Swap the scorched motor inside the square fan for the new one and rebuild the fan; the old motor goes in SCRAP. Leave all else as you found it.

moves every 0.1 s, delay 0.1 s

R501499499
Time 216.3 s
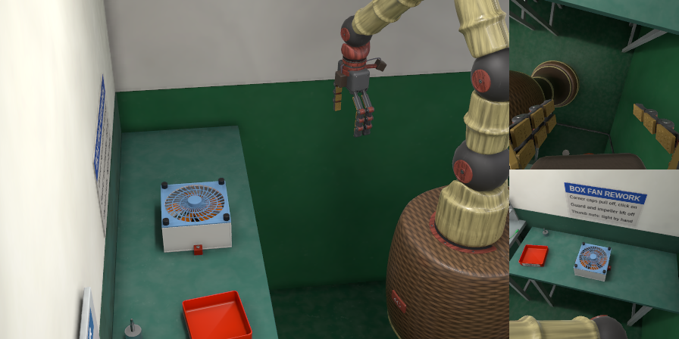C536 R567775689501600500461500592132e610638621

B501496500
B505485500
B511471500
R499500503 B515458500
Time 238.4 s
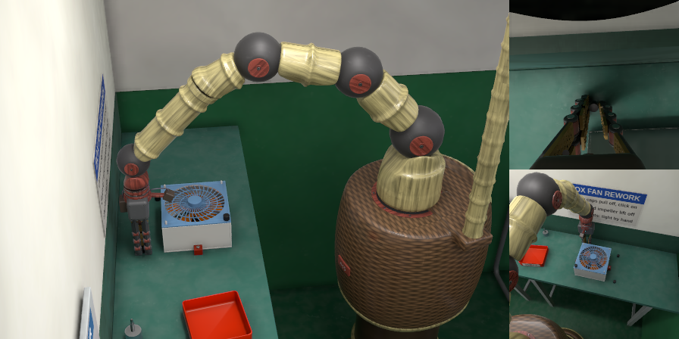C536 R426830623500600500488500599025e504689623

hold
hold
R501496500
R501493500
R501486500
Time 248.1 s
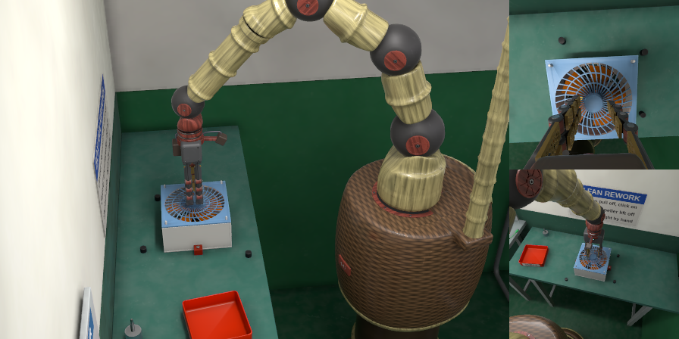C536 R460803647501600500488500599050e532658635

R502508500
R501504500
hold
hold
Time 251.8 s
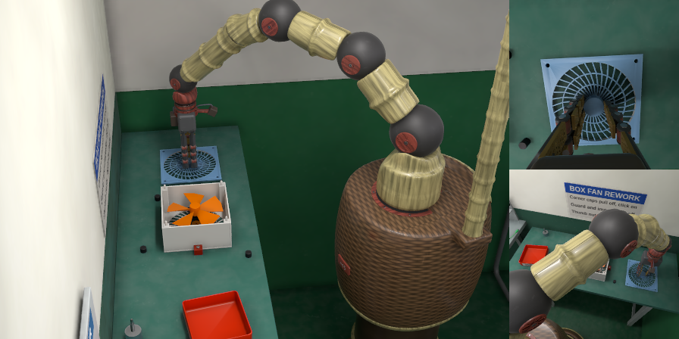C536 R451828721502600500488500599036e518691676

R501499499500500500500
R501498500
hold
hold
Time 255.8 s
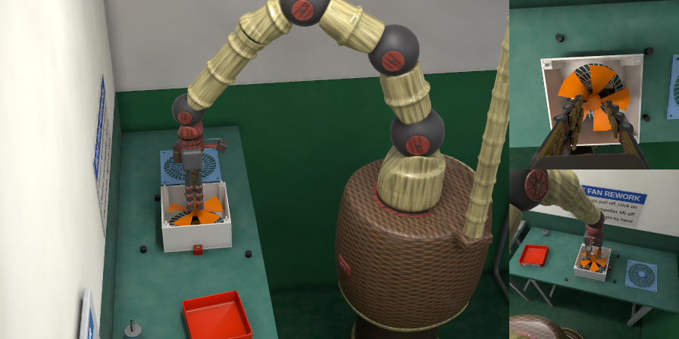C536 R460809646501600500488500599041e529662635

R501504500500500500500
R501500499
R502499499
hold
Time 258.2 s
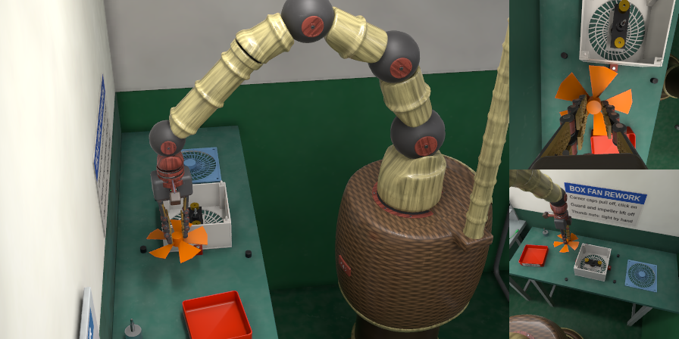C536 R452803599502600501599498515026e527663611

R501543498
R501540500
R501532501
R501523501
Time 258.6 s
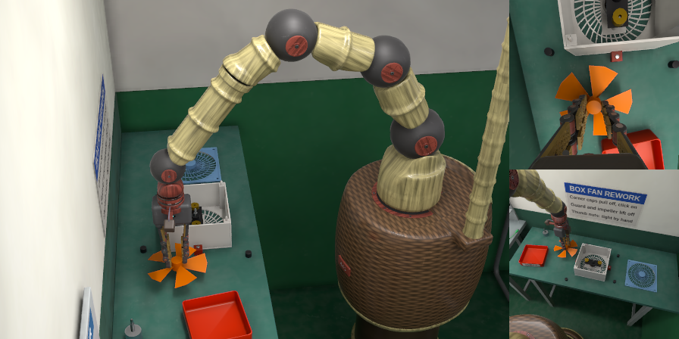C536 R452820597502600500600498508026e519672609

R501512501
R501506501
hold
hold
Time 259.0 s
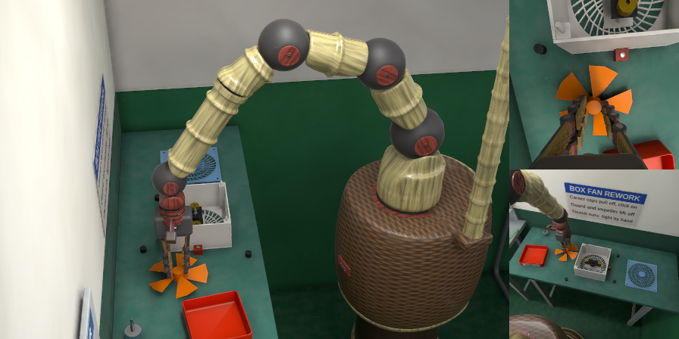C536 R452826598501600500600499508026e518675609

hold
hold
R501499500500500500511
hold
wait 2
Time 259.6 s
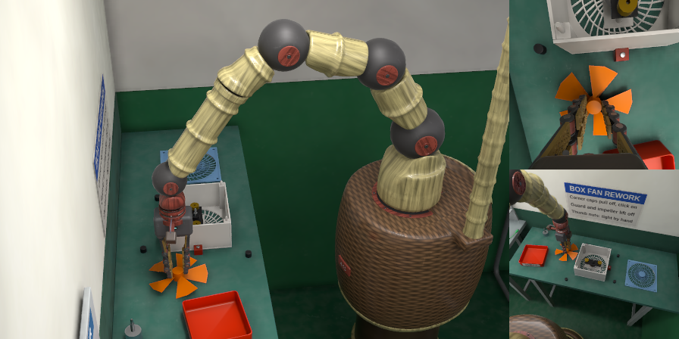C536 R452826598501600500600499508027e518675609

hold
hold
hold
hold
hold
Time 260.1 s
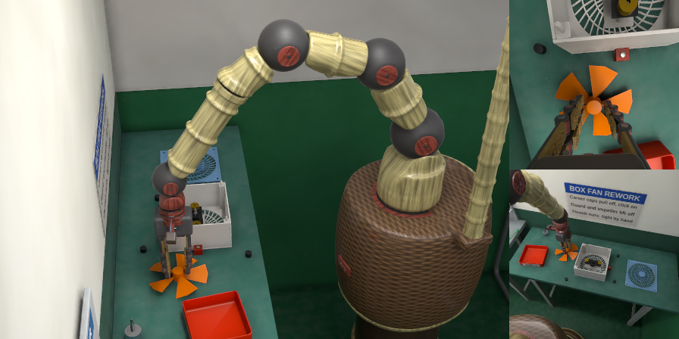C536 R452826598501600500600499508038e518675609

hold
R501497500
R501494500500500500492
R501487501
R501479501500501500500
R501469504500504500500
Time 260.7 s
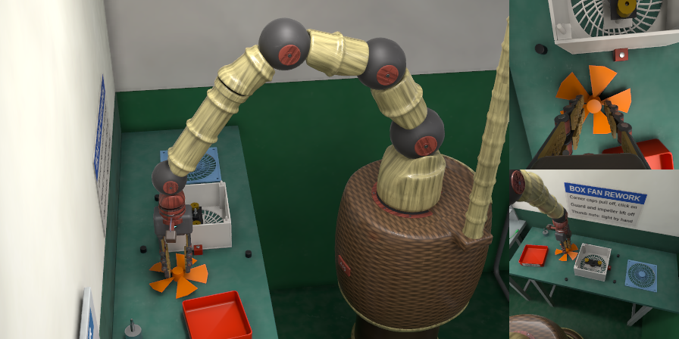C536 R452823598501600500600499508035e519672610

R502462509500509500500
R503461519500518500500
R504465529500526500500
R505473541500534499500
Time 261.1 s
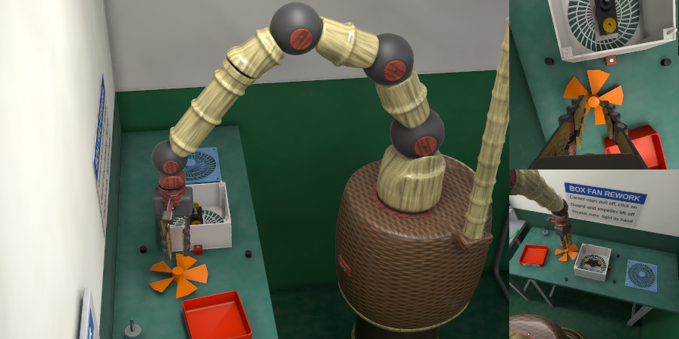C536 R452809603500600500600500490030e527663614

R507481550500538499500
R507490556501540499500
R507495558501540500500
R508499558501540500500
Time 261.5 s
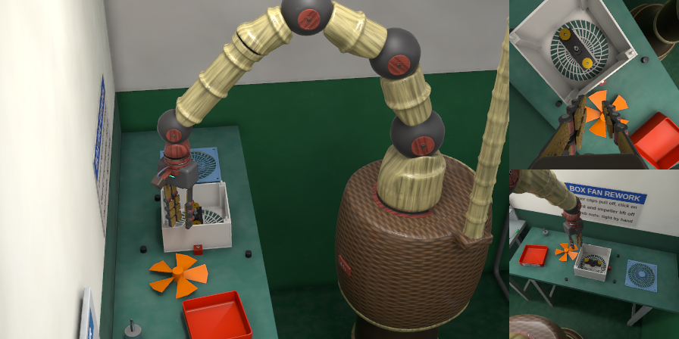C536 R455802623501600499580499441030e530659625

R508500558501540500500
R508505554501540499500
R507510548501538500500
R506515537501532500500
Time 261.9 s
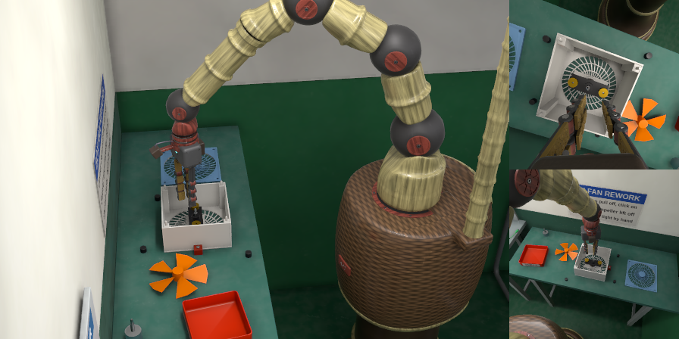C536 R458804646501600499536499407030e531660636

R505516526501525500500
R503513515501516500500
R502507507501508500500
hold
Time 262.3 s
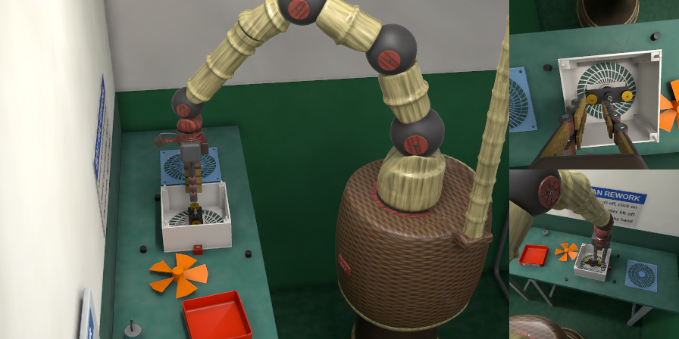C536 R459810656501600499505499400030e528663640

hold
R501498499501500500500
hold
R501499500
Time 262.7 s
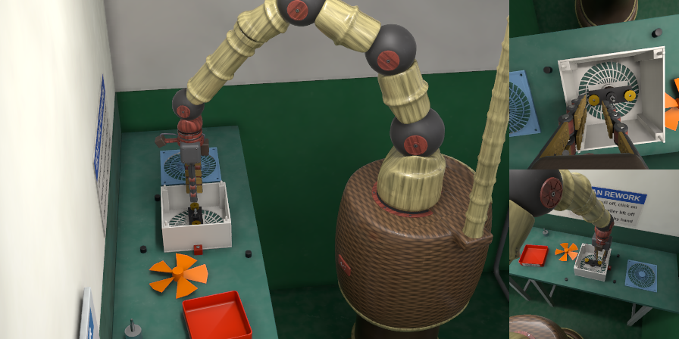C536 R459810656501600500504500400030e528663640

hold
R501500500
R501503499
R501509499
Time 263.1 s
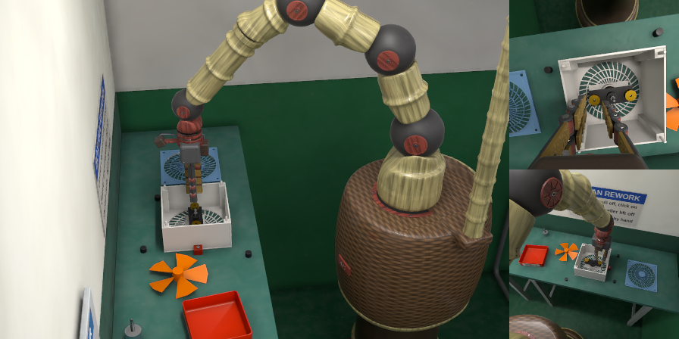C536 R459811657501600500504500400030e528664640

R501515499
R501518500
R501518500500500501484
R502512500
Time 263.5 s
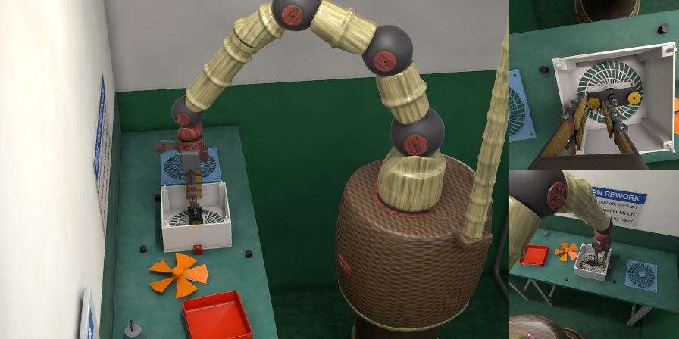C536 R459818656501600500504500400030e524668641

R502506499
hold
hold
hold
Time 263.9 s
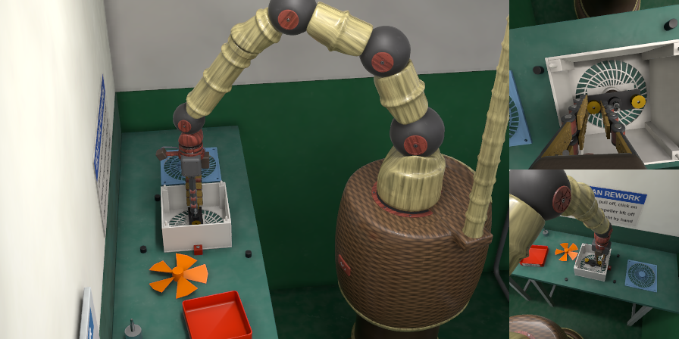C536 R459821656501600500504500400023e524669641

R501498500500477500500
R501498500500454500500
R501498500500442500500
R501498500500441500505
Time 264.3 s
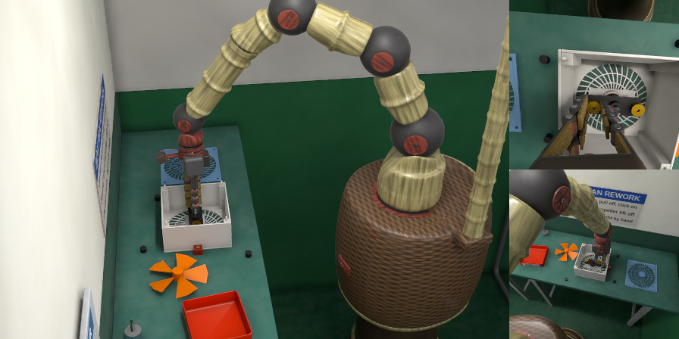C536 R459821656501600500543499410022e523669641

R501498500500441500500
R501498500500441500500
R501498500500442500500
R501498500500442500500
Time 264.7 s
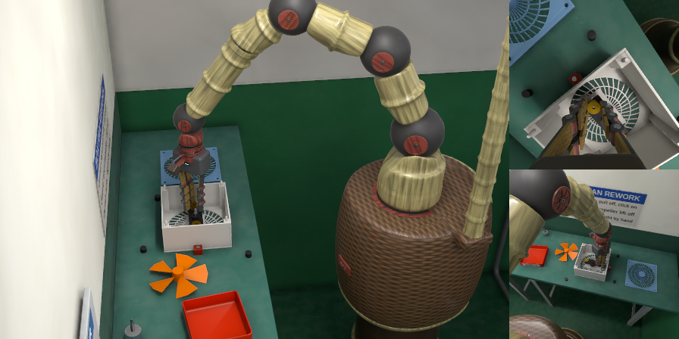C536 R459821656501600500596499471022e523669641

R501498500500441500500
R501498500499445500510
R501498500499464500508
R501498500500489500500
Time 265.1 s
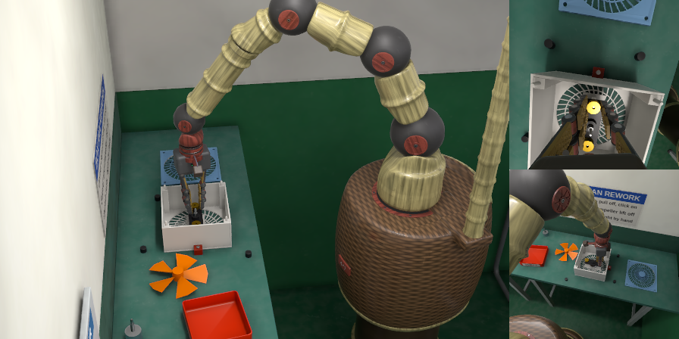C536 R459821656501600500589499546029e524669641

R501498500500520500500
R501498499500544500500
R501498500500556500500
R502498499501559500500
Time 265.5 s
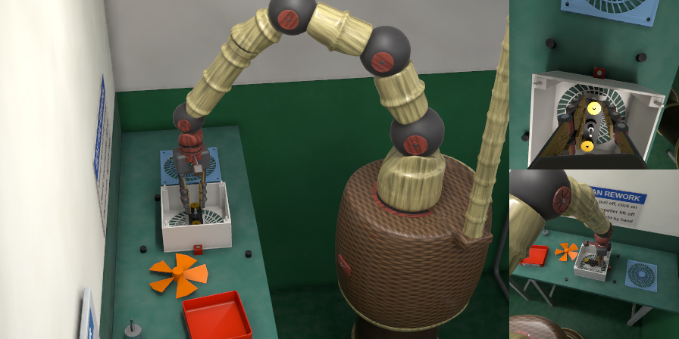C536 R459820656501600500599499513030e523669641

R501498500501559500500
R501498499500559500500
R501498500500559500500
R502499500500559500488
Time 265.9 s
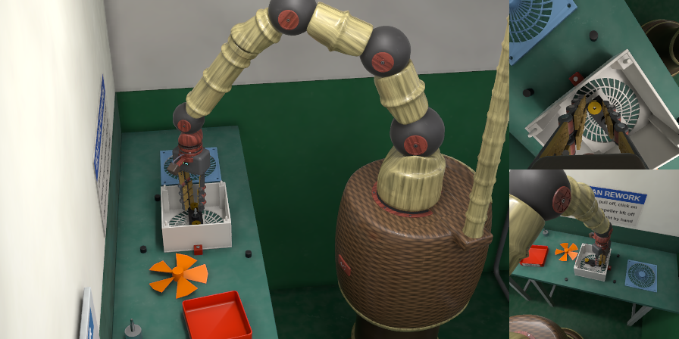C536 R459820656501600500577499436030e524669641

R501498499501559500500
R501498499500551500500
R501498499500512500500
R502498500500470500500
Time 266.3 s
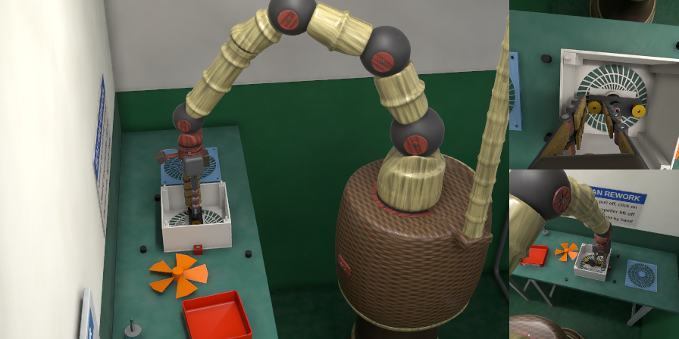C536 R459820656501600500514500401027e523669641

R501498500500447501500
R501498500500442501500
R501498500500441501500
R501498500500440500494
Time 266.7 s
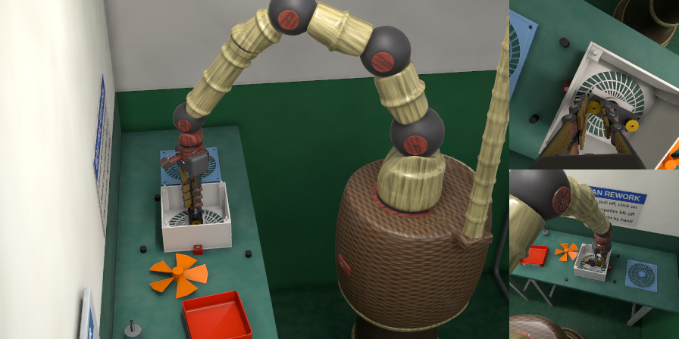C536 R459820656501600500575499434023e524669641

R501498500500441500500
R501498500500441501500
R501498500500441501500
R501498500500445501510
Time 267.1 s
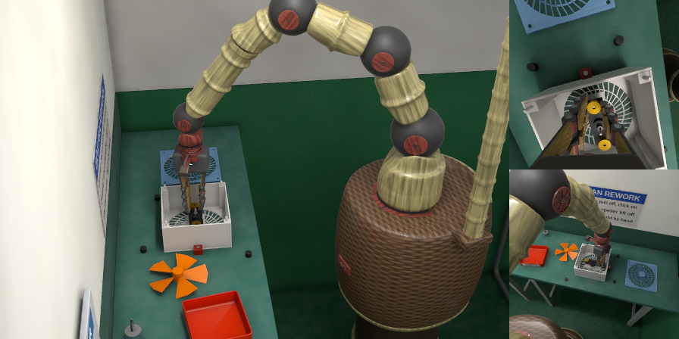C536 R459820656501600500599499512023e524669641

R501498500500464500507
R501498500500489500500
R501498500500520500500
R501498500500544501500
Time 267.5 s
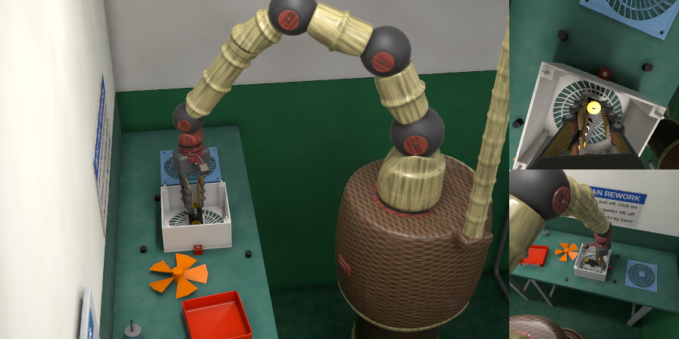C536 R459820656501600500588499548022e524669641

R501498500501557500500
R501498500501559500500
R501498499500559500500
R502498499500559500500
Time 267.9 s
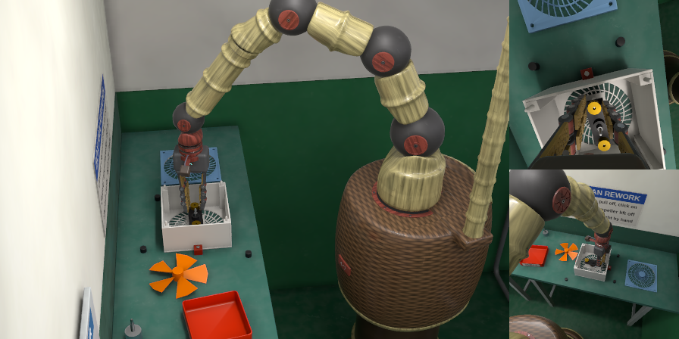C536 R459820657501600500596499473030e524669641

R502498500500559500500
R501498500501559500489
R501499499501559500500
R501498499500551500500
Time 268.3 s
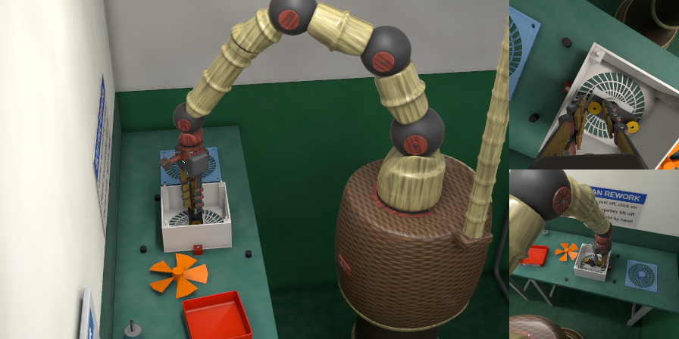C536 R459820657501600500544500410030e524669641

R501498499500513500500
R501498500500470501500
R501498500500446501500
R501498500500441501494
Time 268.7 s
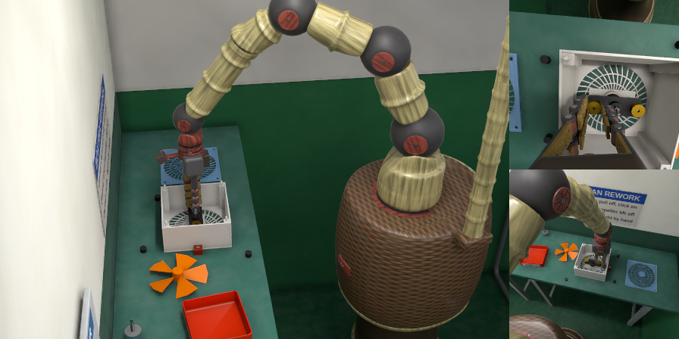C536 R459821656501600500543499410023e524669641

R501497500500441500500
R501497500500442500500
R501497500500442500500
R501497500500441500500
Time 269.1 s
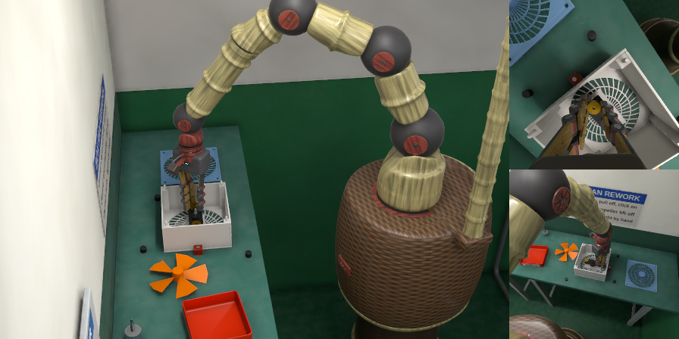C536 R459820656501600500595499470022e524669641

R501497500500441501500
R501497500500445500510
R501497500500464500507
R501497500500485500500
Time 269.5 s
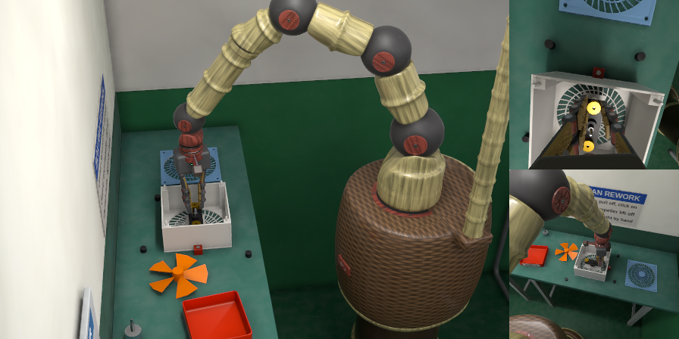C536 R459820656501600500588499547022e524669641

hold
hold
hold
hold
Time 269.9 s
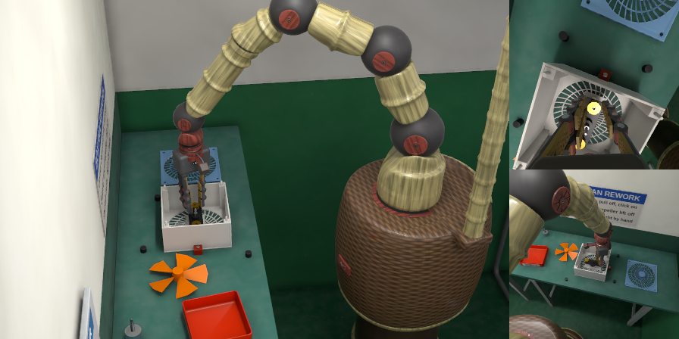C536 R459820657501600500586499552030e524669641

hold
hold
R501499499500523500500
R501499499500546500500
R501499499500558500500
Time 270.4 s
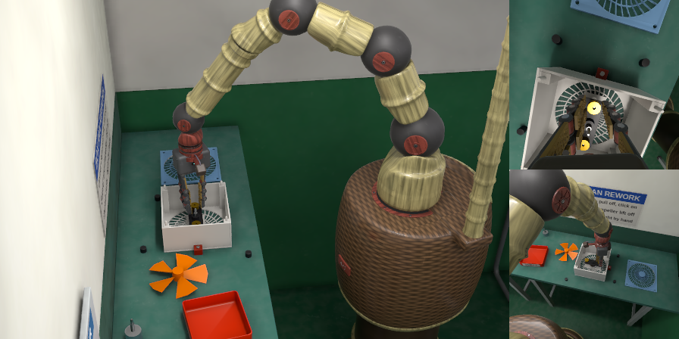C536 R459820656501600500597499523030e524669641

R502498500500559500500
R502498500500559500500
R501498500501558500500
R501498499501558500500
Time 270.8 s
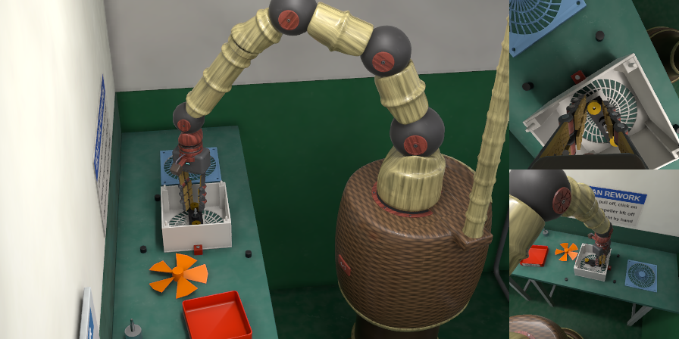C536 R459820657501600500583499444030e524670641

R501498499500559501489
R501498499500559501500
R502498500500551500500
R501498500500513500500
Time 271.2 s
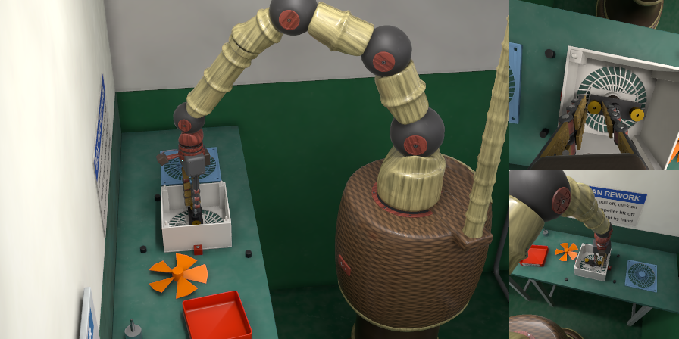C536 R459820656501600500518500402029e524669641

R501498500500471500500
R501498500500446500500
R501498500501441500500
R501498500500440501500
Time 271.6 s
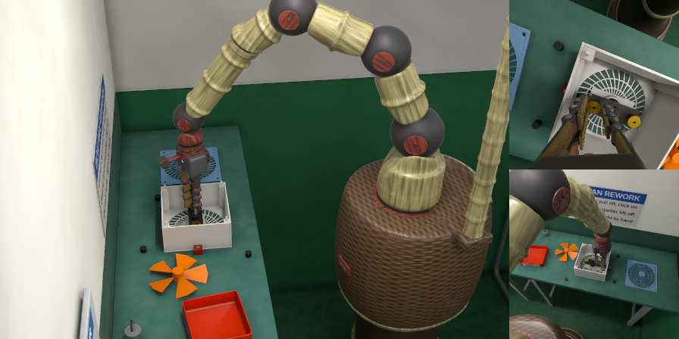C536 R459820656501600500568499427023e524669641

R501498500500440501494
R501498501500441500500
R501498500500441500500
R501498500500441500500
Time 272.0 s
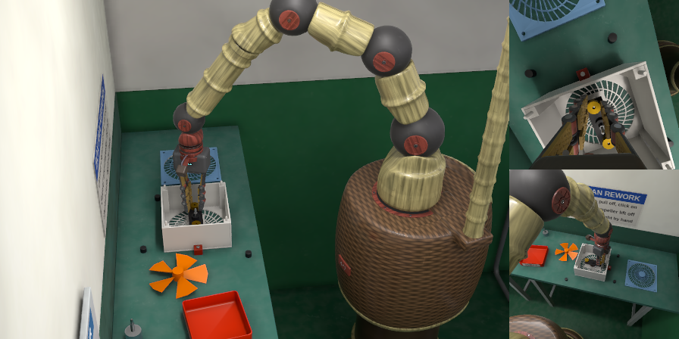C536 R459820656501600500600499501023e524669641

R501498500500445500510
R501498500500464500507
R501498500500489500500
R501498500500520500500
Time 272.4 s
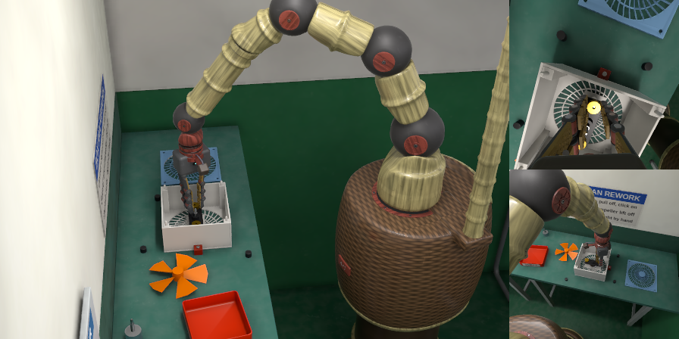C536 R459820656501600500586499550022e524669641

R501498500500544500500
R501498500501557500500
R501498499501559500500
R501498499500559500500
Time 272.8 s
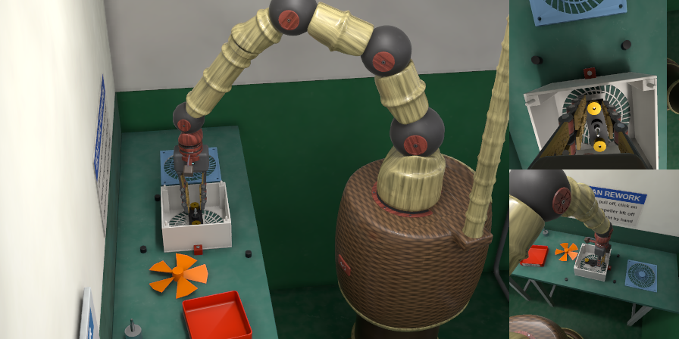C536 R459820657501600500598499482030e524669641

R501498499500559500500
R502498500500559500500
R501498500501558500488
R501498500501559500500
